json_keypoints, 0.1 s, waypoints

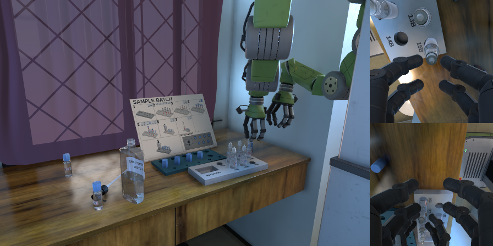R 418 -260 921, -2 21 -98, -100 -5 1, 30, tips 18 -23 146, 18 23 146, -18 23 147, -18 -23 147. L 436 -133 871, 1 0 -100, 96 -27 1, 21, tips 18 18 146, 18 -19 147, -18 -18 146, -18 19 146. Base. Camera -347 646 1206, 85 -47 -25, -48 -88 1
{"right": {"points": [420.3, -284.9, 1038.0, 443.0, -259.0, 920.4, 393.3, -261.6, 920.7], "thumb": [18.4, -22.8, 146.2], "index": [18.4, 22.9, 146.4], "middle": [-18.4, 23.2, 147.0], "ring": [-18.4, -22.8, 146.6]}, "left": {"points": [434.6, -133.5, 990.6, 455.4, -138.9, 870.8, 416.1, -128.1, 870.4], "thumb": [18.5, 18.2, 146.3], "index": [18.4, -18.5, 146.9], "middle": [-18.4, -17.9, 146.3], "ring": [-18.4, 18.5, 146.2]}, "base": [0.0, 0.0, 0.000]}

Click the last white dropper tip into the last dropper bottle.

{"right": {"points": [420.3, -284.8, 1037.7, 442.9, -258.9, 920.1, 393.5, -261.4, 920.4], "thumb": [18.4, -22.6, 146.2], "index": [18.4, 21.6, 145.9], "ring": [-18.4, -22.4, 146.3]}, "left": {"points": [434.9, -134.4, 990.7, 455.6, -139.5, 870.8, 416.2, -128.6, 870.5], "thumb": [18.4, 17.4, 146.2], "index": [18.4, -18.3, 146.9], "middle": [-18.4, -18.1, 146.3], "ring": [-18.4, 18.7, 146.2]}, "base": [-0.2, 0.3, 0.000]}
